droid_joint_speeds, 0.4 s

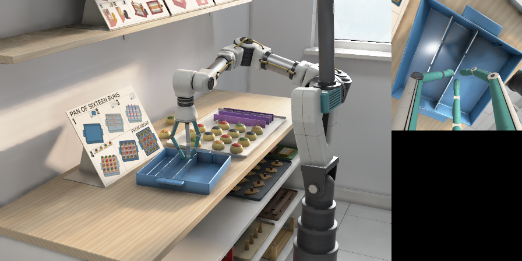R joints 110 3 -96 105 104 -82 -92, 461 167 71, 0 -2 -100, -98 -20 1, 17, tips 0 -15 200, 13 7 200, -13 7 200. Torso joints 287. Base. Camera -609 1709 821, 53 -79 -33, -83 -55 0

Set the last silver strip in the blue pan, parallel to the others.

[0.07, 0.55, -0.11, 0.37, -0.01, 0.04, 0.32, 0.90, 0.000, 0.000, 0.000, 0.000, 0.000, 0.000, 0.000, 0.000, 0.000, 0.003, 0.000, 0.000, 0.000]
